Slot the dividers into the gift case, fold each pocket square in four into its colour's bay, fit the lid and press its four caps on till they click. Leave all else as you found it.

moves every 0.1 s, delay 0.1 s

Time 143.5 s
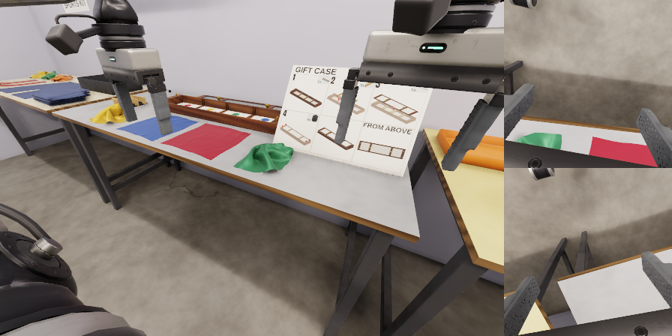C532 R544533308500600500418500557110e580491247 L448538343500600500418500557110e401496290 E535533

hold
E510498
E536494
E568489
E592486
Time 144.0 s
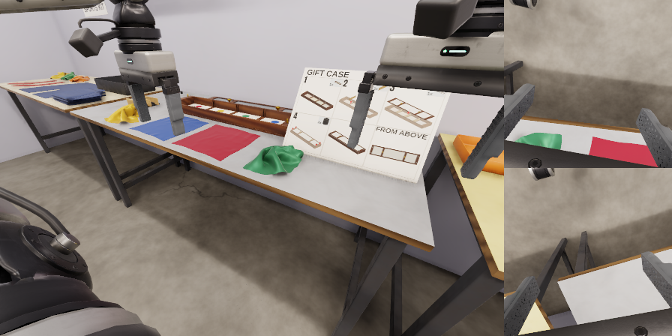C531 R553534301500600500425500566110e582491236 L463538348500600500425500566110e409496302 E542532

E598485
E583487
E552492
hold
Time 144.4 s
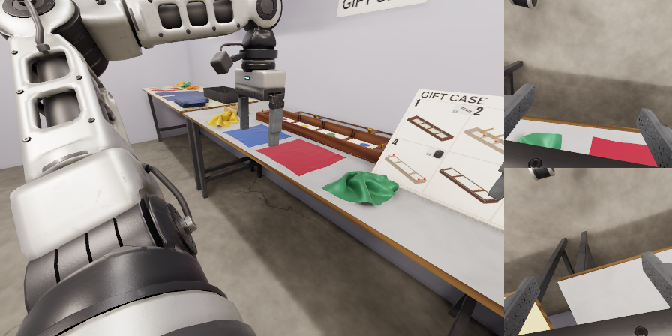C528 R576535277500600500454500589110e580492206 L509540353500600500454500589110e442497329 E563528

hold
hold
hold
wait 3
B500500504
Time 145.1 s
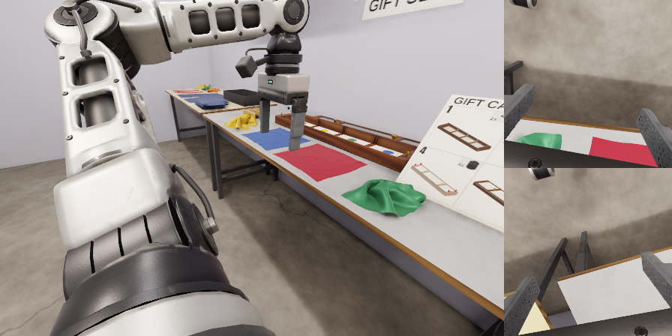C528 R578535275500600500457500590110e579493204 L513540353500600500457500590110e445497331 E565528

B500500512
B500500520
B500500528
L499500500 B500500535
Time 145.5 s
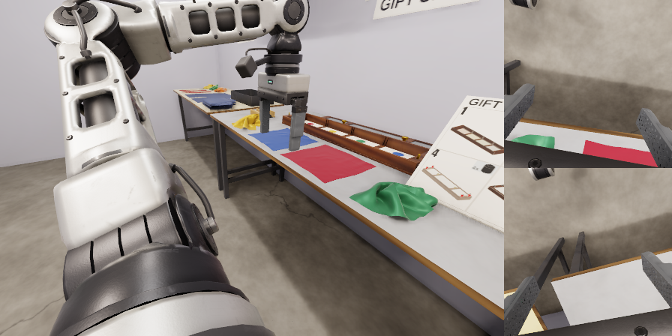C528 R578535275500600500457500590110e579493204 L513540353500600500457500590110e445497331 E565528

B500500542
R499500501 B500500548
B500500554
B500500560
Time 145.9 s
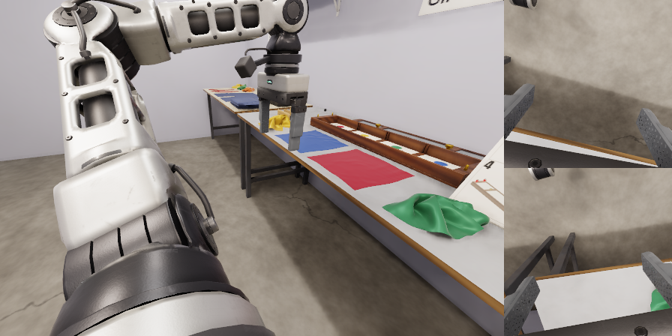C528 R578535275500600500457500590110e579493204 L513540353500600500457500590110e445498331 E565528

L499500500 B500500565
B500500569
B500500573
B500500577
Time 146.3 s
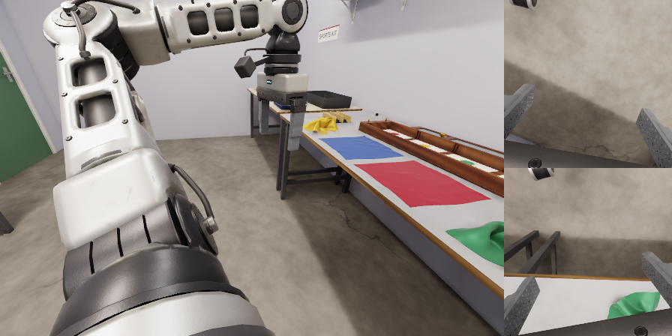C528 R578535275500600500457500590110e579493204 L512540353500600500457500590110e445498331 E565528

B500500579
B500500581
B500500582
B500500582
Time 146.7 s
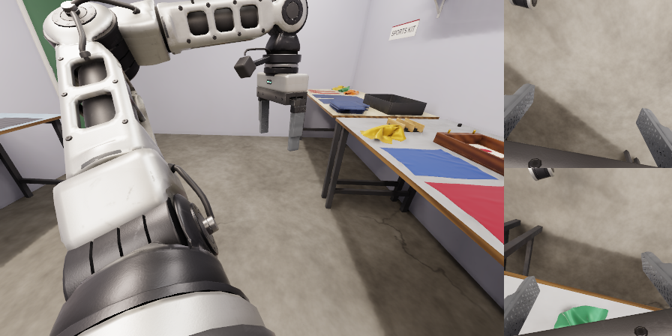C528 R578535275500600500457500590110e579493204 L513540353500600500457500590110e445498331 E565528

B500500581
B500500580
B500500578
B500500575
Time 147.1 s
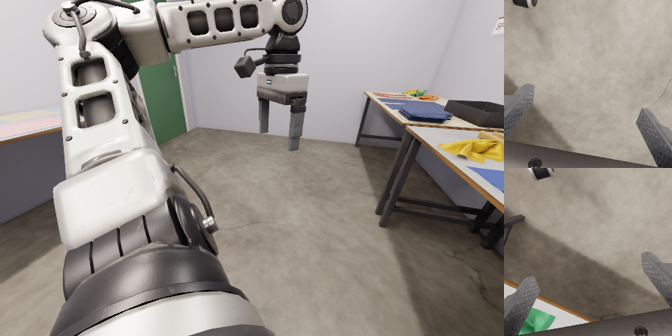C528 R578535275500600500457500590110e579493204 L513540353500600500457500590110e445498331 E565528

B500500571
B500500567
B500500562
B500500557
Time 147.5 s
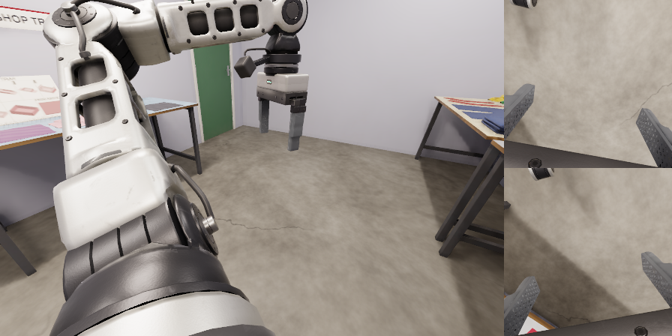C528 R578535275500600500457500590110e579493204 L513540353500600500457500590110e445498331 E565528

B500500551
B500500545
L501500500 B500500538
B500500531
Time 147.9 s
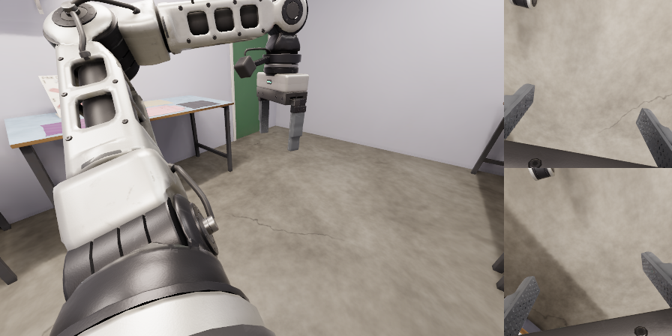C528 R578535275500600500457500590110e579493204 L513540353500600500457500590110e445498331 E565528

B500500523
B500500515
R501500499 L501500500 B500500508
B502500502
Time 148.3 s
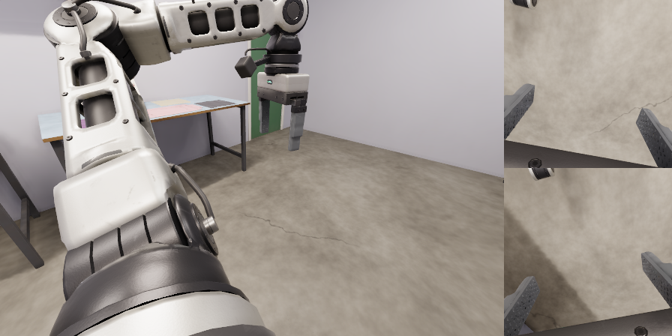C528 R578535275500600500457500590110e579493204 L513540353500600500457500590110e445498331 E565528

B506500499
B512500499
B519500500
B525500500
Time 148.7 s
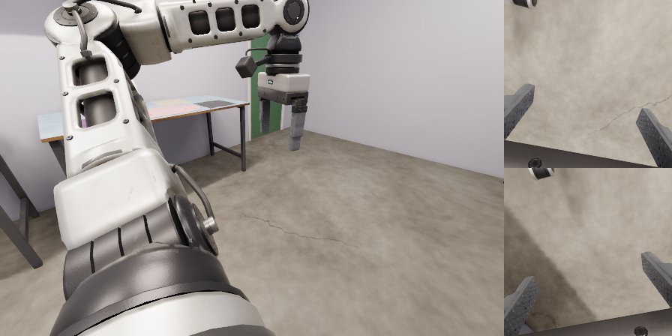C528 R578535275500600500457500590110e579493204 L513540353500600500457500590110e446498331 E565528

B531500499
B536500499
B542500499
B547500499
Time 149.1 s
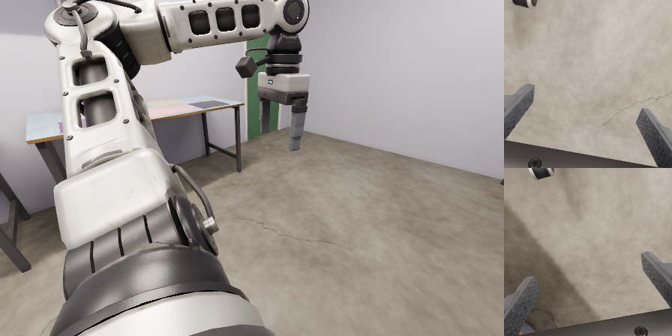C528 R578535275500600500457500590110e579493204 L513540353500600500457500590110e446498331 E565528

B551500499
B555500498
B559500498
B562500498
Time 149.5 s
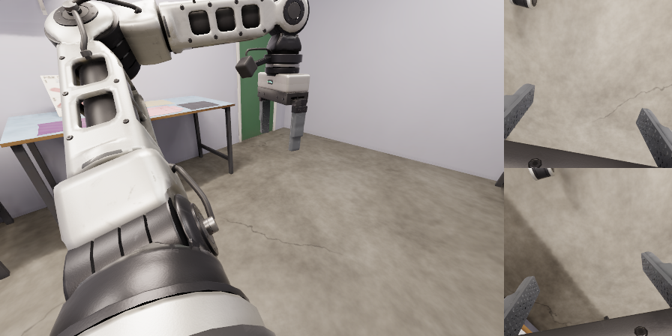C528 R578535275500600500457500590110e579493204 L513540353500600500457500590110e446498331 E565528

B565500498
B568500498
B570500498
B571500498
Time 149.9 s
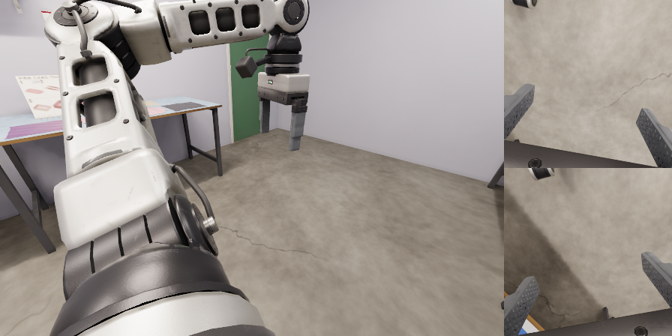C528 R578535275500600500457500590110e579493204 L513540353500600500457500590110e445497331 E565528

B571500498
B572500498
B572499498
B571499498
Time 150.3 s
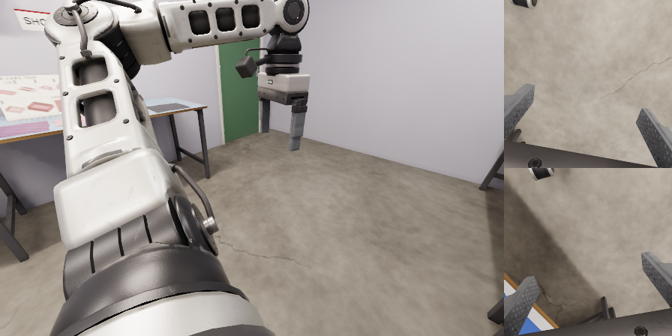C528 R578535275500600500457500590110e579493204 L513540353500600500457500590110e445497331 E565528

B569500498
B567500498
B565500499
B563500499
